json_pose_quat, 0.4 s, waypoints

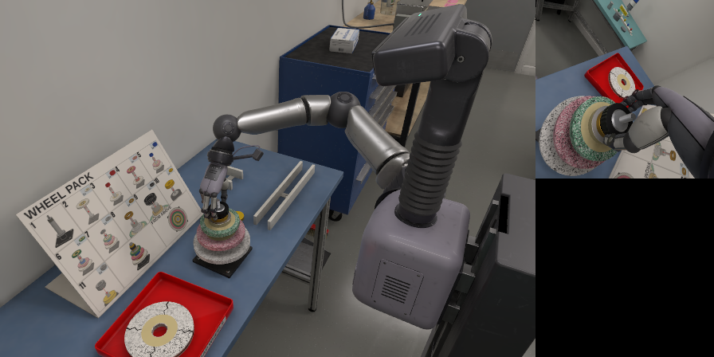R 501 -40 171, 0 -2 -100, -8 100 -2, 44, tips 12 11 104, 20 68 105, 5 67 105, -9 34 51. Base. Camera 38 557 806, 38 -71 -59, -88 -47 0
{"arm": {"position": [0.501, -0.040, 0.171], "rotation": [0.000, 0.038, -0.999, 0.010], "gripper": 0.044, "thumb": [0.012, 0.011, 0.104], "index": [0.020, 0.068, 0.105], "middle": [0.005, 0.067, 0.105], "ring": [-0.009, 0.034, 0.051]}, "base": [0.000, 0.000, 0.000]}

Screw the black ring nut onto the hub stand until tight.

{"arm": {"position": [0.500, -0.039, 0.172], "rotation": [0.001, -0.389, -0.921, 0.005], "gripper": 0.029, "thumb": [0.015, 0.036, 0.099], "index": [0.019, 0.053, 0.103], "middle": [0.005, 0.053, 0.102], "ring": [-0.009, 0.034, 0.049]}}
